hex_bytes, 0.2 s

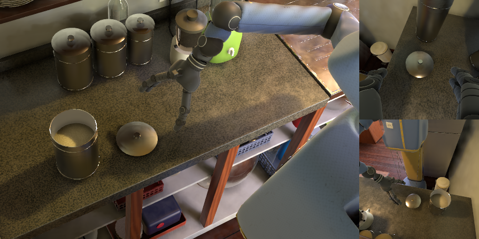R 61 1304 971, -49 81 -31, -60 -6 80, 152, tips 0 -90 176, 15 88 178, -15 88 178. Camera 1450, 7 81 58, 100 -9 0

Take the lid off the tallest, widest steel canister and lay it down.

done
